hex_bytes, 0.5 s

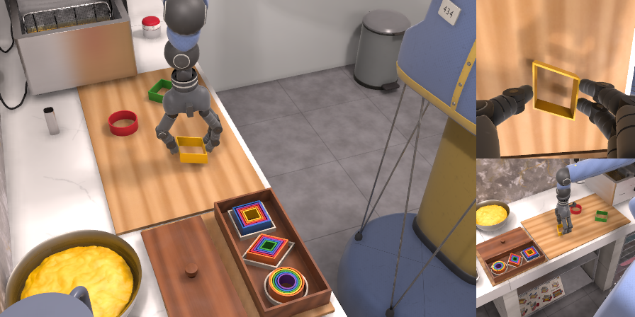R -114 892 1053, 2 100 1, 97 -3 23, 62, tips 0 -43 176, 15 42 178, -15 42 178. Base. Camera 958, 0 67 75, 100 0 0

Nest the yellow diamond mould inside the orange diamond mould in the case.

36193F6587A4828442B12800800800800800800800800800800800800
